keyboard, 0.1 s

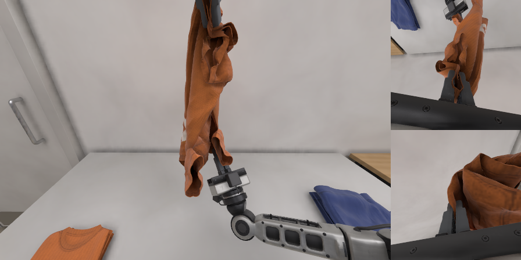R 70 273 384, -30 -61 73, -93 1 -37, 3. L 27 -60 305, 26 85 46, -90 4 43, 7. Base. Head 0 27. Camera 1369, 0 45 89, 100 0 0

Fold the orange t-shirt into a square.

R> d7 k1 q1 l1 z3 L> a3 f1 x2
